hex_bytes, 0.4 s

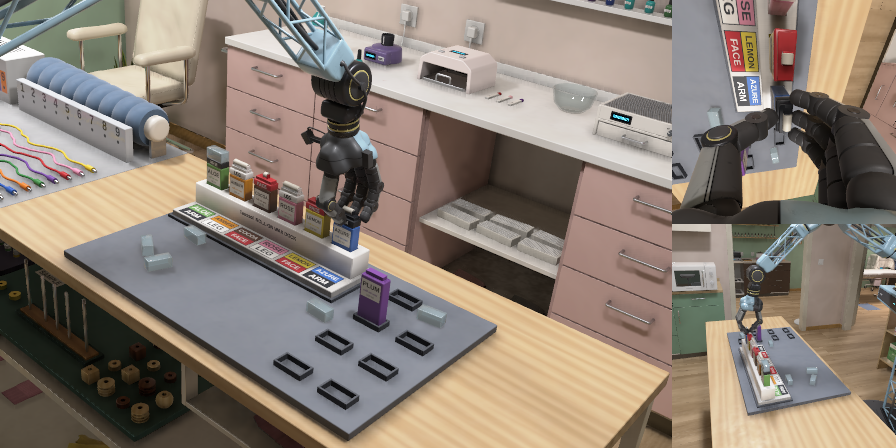R 76 686 1444, 12 99 12, 66 -17 73, 16, tips 0 -20 175, 30 16 176, 0 19 178, -30 18 178. Camera 1692, 3 44 90, 100 -8 0

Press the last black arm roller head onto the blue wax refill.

7FF7FF80473A7FE801FDF8008187FC8008008008008008008007F27F3
